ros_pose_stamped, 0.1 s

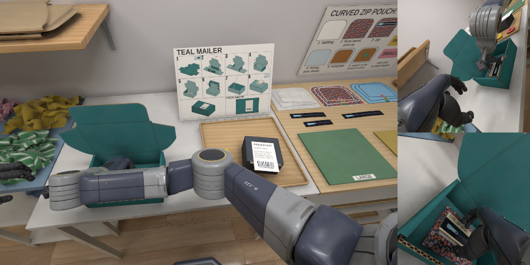R 419 196 851, 2 -25 -97, 100 -3 3, 50, tips 14 12 124, 22 82 125, 6 73 123, -10 42 58, -22 41 52. L 362 421 976, 37 -9 -93, -68 65 -33, 48, tips 15 -15 124, 24 -78 126, 7 -78 125, -10 -41 66, -21 -39 59. Base. Head -7 49. Camera 108 -7 1412, 66 -8 -75, -12 -99 0
right_pose: {position: {x: 0.4193, y: 0.1960, z: 0.8506}, orientation: {x: 0.713, y: 0.689, z: -0.081, w: 0.100}}
right_gripper: {position: 0.0501}
right_thumb: {thumb_x: 0.0136, thumb_y: 0.0123, thumb_z: 0.1243}
right_index: {index_x: 0.0219, index_y: 0.0815, index_z: 0.1246}
right_middle: {middle_x: 0.0060, middle_y: 0.0733, middle_z: 0.1233}
right_ring: {ring_x: -0.0103, ring_y: 0.0417, ring_z: 0.0578}
right_little: {little_x: -0.0223, little_y: 0.0409, little_z: 0.0521}
left_pose: {position: {x: 0.3618, y: 0.4209, z: 0.9759}, orientation: {x: -0.399, y: 0.896, z: -0.118, w: 0.152}}
left_gripper: {position: 0.0479}
left_thumb: {thumb_x: 0.0149, thumb_y: -0.0153, thumb_z: 0.1245}
left_index: {index_x: 0.0238, index_y: -0.0782, index_z: 0.1255}
left_middle: {middle_x: 0.0069, middle_y: -0.0782, middle_z: 0.1252}
left_ring: {ring_x: -0.0098, ring_y: -0.0406, ring_z: 0.0657}
left_little: {little_x: -0.0213, little_y: -0.0387, little_z: 0.0593}
base: {forward: 0.0000, left: 0.0000, turn_left: 0.000}
head: {pan: -0.120, tilt: 0.849}

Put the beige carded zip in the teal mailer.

right_pose: {position: {x: 0.4199, y: 0.1943, z: 0.8457}, orientation: {x: 0.713, y: 0.689, z: -0.088, w: 0.097}}
right_gripper: {position: 0.0730}
right_thumb: {thumb_x: 0.0142, thumb_y: 0.0069, thumb_z: 0.1242}
right_index: {index_x: 0.0244, index_y: 0.0966, index_z: 0.1247}
right_middle: {middle_x: 0.0060, middle_y: 0.0953, middle_z: 0.1243}
right_ring: {ring_x: -0.0103, ring_y: 0.0407, ring_z: 0.0638}
right_little: {little_x: -0.0213, little_y: 0.0399, little_z: 0.0571}
left_pose: {position: {x: 0.3625, y: 0.4211, z: 0.9756}, orientation: {x: -0.400, y: 0.896, z: -0.118, w: 0.152}}
left_gripper: {position: 0.0484}
left_thumb: {thumb_x: 0.0146, thumb_y: -0.0151, thumb_z: 0.1245}
left_middle: {middle_x: 0.0068, middle_y: -0.0774, middle_z: 0.1253}
left_ring: {ring_x: -0.0099, ring_y: -0.0407, ring_z: 0.0658}
left_little: {little_x: -0.0211, little_y: -0.0386, little_z: 0.0592}
base: {forward: -0.0002, left: 0.0002, turn_left: 0.000}
head: {pan: -0.117, tilt: 0.848}
